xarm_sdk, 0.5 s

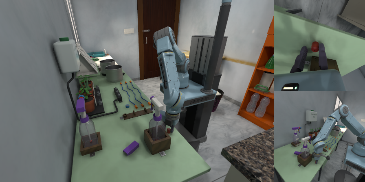R 393 408 23, -1 -1 -100, -50 86 0, 33. Camera 715 845 523, -28 -85 -45, -94 33 -4
arm.set_servo_cartesian([392.8, 407.7, 23.2, 180.0, -0.8, -149.7])
arm.set_gripper_position(386)

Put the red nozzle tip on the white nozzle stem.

arm.set_servo_cartesian([392.6, 408.0, 23.4, 180.0, -0.8, -149.2])
arm.set_gripper_position(0)
